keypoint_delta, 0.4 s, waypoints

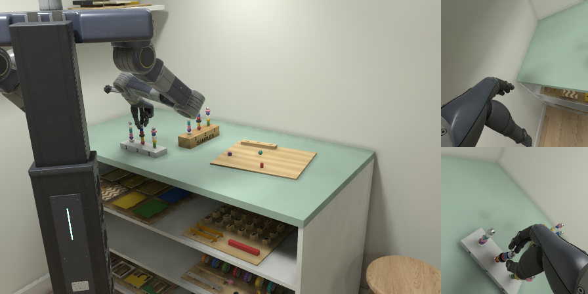R -352 560 1742, 0 100 -1, 35 0 94, 20, tips 15 29 124, 24 65 126, 6 64 125, -10 41 66, -21 39 60. L -723 437 1651, 0 100 0, 17 0 -99, 96, tips 15 12 123, 21 -106 124, 4 -106 125, -13 -107 122, -28 -104 102. Base. Camera 683, -1 36 93, 100 2 0

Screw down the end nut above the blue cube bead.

R501500500534500498465500502t500501500i500501500m500499500r500500500l500500500 L500500500 B500500500
